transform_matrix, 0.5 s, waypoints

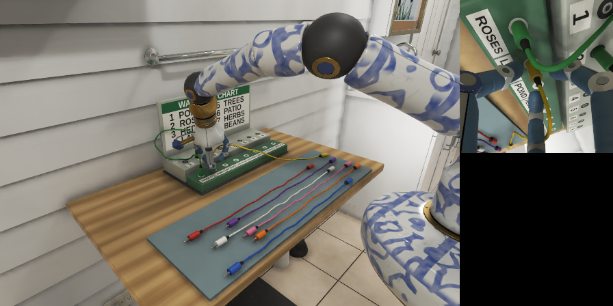R 613 247 69, 25 -26 -93, 78 -51 35, 32, tips 0 -24 147, 20 12 147, -21 12 147. Base. Camera -53 631 446, 76 -50 -42, -56 -83 -1
matrix: 0.569 0.783 0.252 0.613 0.819 -0.513 -0.258 0.247 -0.073 0.353 -0.933 0.069; gripper: 0.032; thumb: 0.000 -0.024 0.147; index: 0.020 0.012 0.147; middle: -0.021 0.012 0.147
base: 0.000 0.000 0.000

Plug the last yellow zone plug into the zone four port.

matrix: 0.507 0.829 0.235 0.568 0.853 -0.444 -0.273 0.238 -0.122 0.339 -0.933 0.134; gripper: 0.028; thumb: 0.000 -0.021 0.147; index: 0.018 0.010 0.147; middle: -0.018 0.011 0.147
